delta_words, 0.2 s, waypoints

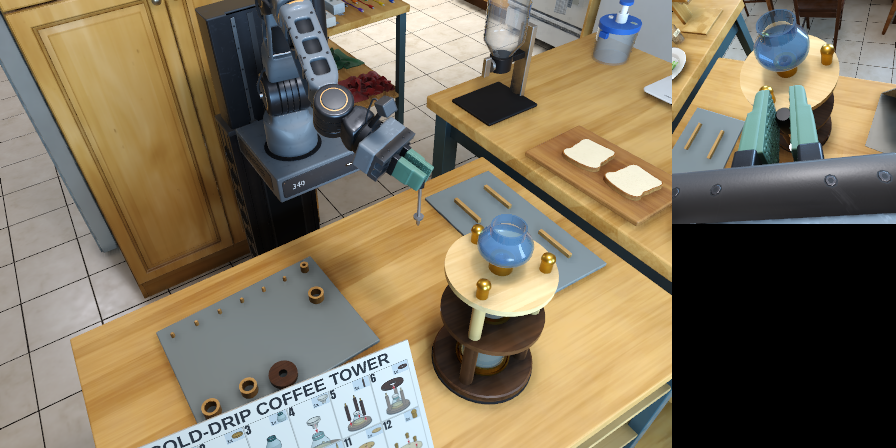R 102 560 695, 74 34 -57, -61 0 -79, 13. Base. Camera 1837, -5 69 72, 100 7 0

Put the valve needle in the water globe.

R right 37 up 35 near 26 cw 1 close 13 B500500500
